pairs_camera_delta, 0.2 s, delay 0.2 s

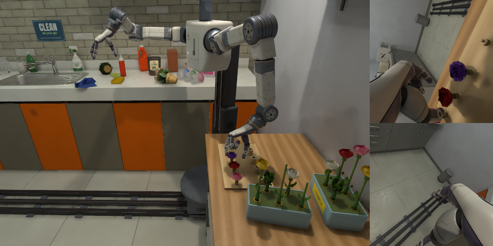R -441 -372 1276, 2 89 45, -92 19 -33, 96, tips 15 -12 123, 21 106 124, 4 106 125, -13 107 122, -28 104 102. L 217 135 994, -12 99 0, 95 12 -29, 36, tips 15 -11 124, 15 -83 126, 6 -43 74, -10 -40 66, -22 -39 60. Camera 670, -2 -89 -45

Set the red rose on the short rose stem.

R: position x=+0 y=+0 z=+0 | L: position x=-3 y=+28 z=+0 grip=-1 thumb thumb_x=+0 thumb_y=+0 thumb_z=+0 index index_x=+0 index_y=+0 index_z=+0 middle middle_x=+0 middle_y=+0 middle_z=+0 ring ring_x=+0 ring_y=+0 ring_z=+0 little little_x=+0 little_y=+0 little_z=+0
